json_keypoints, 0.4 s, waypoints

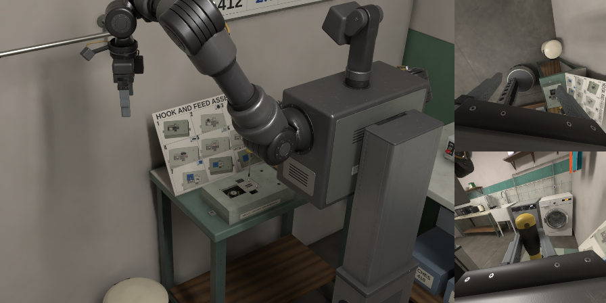R 468 -1 226, -30 95 -6, 95 30 0, 33. L 344 495 548, 0 0 -100, 86 -51 0, 110. Base. Camera -824 1043 1169, 69 -51 -52, -58 -81 2
{"right": {"points": [503.9, -115.6, 234.1, 443.1, -9.1, 226.4, 493.3, 6.6, 226.5]}, "left": {"points": [344.9, 494.7, 667.6, 400.5, 461.8, 547.4, 288.4, 527.7, 547.8]}, "base": [0.0, 0.0, 0.000]}

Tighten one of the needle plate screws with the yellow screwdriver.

{"right": {"points": [502.2, -116.4, 222.4, 456.7, -5.1, 214.7, 476.2, 1.0, 214.8]}, "left": {"points": [344.8, 495.0, 667.5, 400.4, 462.1, 547.3, 288.3, 527.9, 547.8]}}
